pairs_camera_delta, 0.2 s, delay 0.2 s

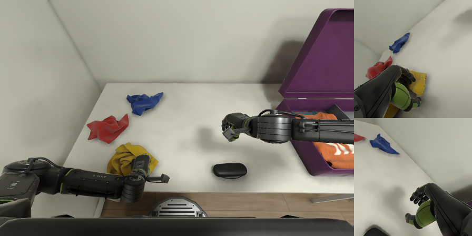R 209 63 545, 2 60 80, -17 -78 60, 34, tips 15 22 124, 21 71 125, 4 71 126, -12 71 122, -27 73 109. L -141 240 647, -1 54 84, 14 84 -53, 44, tips 15 -17 125, 21 -76 125, 4 -76 125, -12 -76 121, -27 -78 110. Base. Head 0 52. Camera 675, 0 -62 -79

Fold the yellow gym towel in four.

R: position x=+0 y=+0 z=+0 rotation rx=+0.0 ry=+0.0 rz=+0.0 grip=-1 thumb thumb_x=+0 thumb_y=+1 thumb_z=+1 index index_x=+0 index_y=+0 index_z=+0 middle middle_x=+0 middle_y=+0 middle_z=+0 ring ring_x=+0 ring_y=+0 ring_z=+0 little little_x=+0 little_y=+0 little_z=+0 | L: position x=+0 y=+5 z=+4 rotation rx=-0.9 ry=+0.2 rz=+0.0 grip=-10 thumb thumb_x=+0 thumb_y=-6 thumb_z=-1 index index_x=+0 index_y=+4 index_z=+0 middle middle_x=+0 middle_y=+4 middle_z=+1 ring ring_x=+0 ring_y=+4 ring_z=+0 little little_x=+0 little_y=+3 little_z=+0 | base forward=+0 left=+0 turn_left=+0.0 | head pan=-0.1 tilt=+0.1
